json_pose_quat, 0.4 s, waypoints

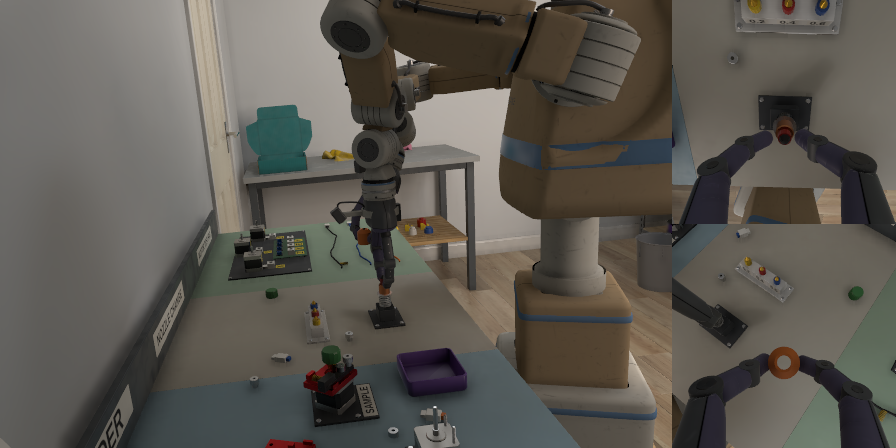R 388 -18 124, 28 41 -87, 81 -58 -1, 21, tips 0 -19 145, 0 18 145. L 330 110 83, 0 0 -100, 41 -91 0, 21, tips 0 19 146, 0 -19 147. Base. Camera 153 1025 426, 26 -93 -25, -96 -25 -8
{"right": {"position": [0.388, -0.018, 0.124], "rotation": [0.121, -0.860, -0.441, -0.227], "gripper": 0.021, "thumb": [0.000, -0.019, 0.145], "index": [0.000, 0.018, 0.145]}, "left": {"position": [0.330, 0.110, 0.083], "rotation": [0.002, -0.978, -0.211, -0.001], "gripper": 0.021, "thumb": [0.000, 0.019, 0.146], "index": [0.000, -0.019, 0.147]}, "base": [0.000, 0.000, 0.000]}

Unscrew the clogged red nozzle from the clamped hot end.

{"right": {"position": [0.387, -0.019, 0.124], "gripper": 0.007, "thumb": [0.000, 0.016, 0.126], "index": [0.000, -0.032, 0.105]}, "left": {"rotation": [0.002, -0.975, 0.222, -0.001], "gripper": 0.022, "thumb": [0.000, 0.018, 0.146]}}
